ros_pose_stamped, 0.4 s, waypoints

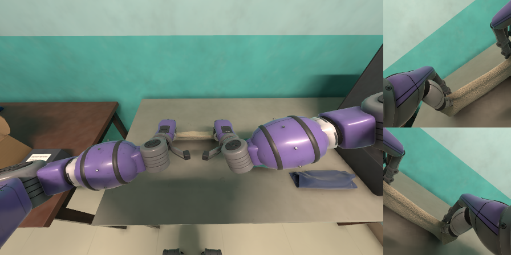R 504 -106 83, 42 0 -91, 91 0 42, 0, tips 15 36 125, 22 51 126, 4 50 125, -12 47 122. L 505 80 84, 42 0 -91, -91 0 -42, 1, tips 15 -35 125, 21 -51 126, 4 -50 126, -12 -47 122. Base. Head 0 49. Camera 161 0 520, 66 0 -75, 0 -100 0
right_pose: {position: {x: 0.5041, y: -0.1058, z: 0.0831}, orientation: {x: 0.691, y: 0.691, z: 0.150, w: 0.151}}
right_gripper: {position: 0.0001}
right_thumb: {thumb_x: 0.0152, thumb_y: 0.0356, thumb_z: 0.1253}
right_index: {index_x: 0.0220, index_y: 0.0510, index_z: 0.1259}
right_middle: {middle_x: 0.0045, middle_y: 0.0504, middle_z: 0.1247}
right_ring: {ring_x: -0.0123, ring_y: 0.0468, ring_z: 0.1219}
left_pose: {position: {x: 0.5051, y: 0.0804, z: 0.0836}, orientation: {x: -0.691, y: 0.690, z: -0.151, w: 0.151}}
left_gripper: {position: 0.0009}
left_thumb: {thumb_x: 0.0146, thumb_y: -0.0348, thumb_z: 0.1248}
left_index: {index_x: 0.0214, index_y: -0.0510, index_z: 0.1259}
left_middle: {middle_x: 0.0042, middle_y: -0.0502, middle_z: 0.1262}
left_ring: {ring_x: -0.0123, ring_y: -0.0471, ring_z: 0.1221}
base: {forward: 0.0000, left: 0.0000, turn_left: 0.000}
head: {pan: 0.001, tilt: 0.852}

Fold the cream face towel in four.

right_pose: {position: {x: 0.4841, y: -0.1057, z: 0.0613}, orientation: {x: 0.690, y: 0.691, z: 0.153, w: 0.154}}
right_gripper: {position: 0.0000}
right_thumb: {thumb_x: 0.0187, thumb_y: 0.0679, thumb_z: 0.1110}
right_index: {index_x: 0.0190, index_y: 0.0325, index_z: 0.1173}
right_middle: {middle_x: 0.0049, middle_y: 0.0424, middle_z: 0.1207}
right_ring: {ring_x: -0.0123, ring_y: 0.0474, ring_z: 0.1219}
left_pose: {position: {x: 0.4846, y: 0.0800, z: 0.0615}, orientation: {x: -0.691, y: 0.690, z: -0.153, w: 0.152}}
left_gripper: {position: 0.0000}
left_thumb: {thumb_x: 0.0186, thumb_y: -0.0651, thumb_z: 0.1116}
left_index: {index_x: 0.0189, index_y: -0.0314, index_z: 0.1166}
left_middle: {middle_x: 0.0048, middle_y: -0.0400, middle_z: 0.1209}
left_ring: {ring_x: -0.0123, ring_y: -0.0479, ring_z: 0.1220}
base: {forward: 0.0000, left: -0.0002, turn_left: 0.000}
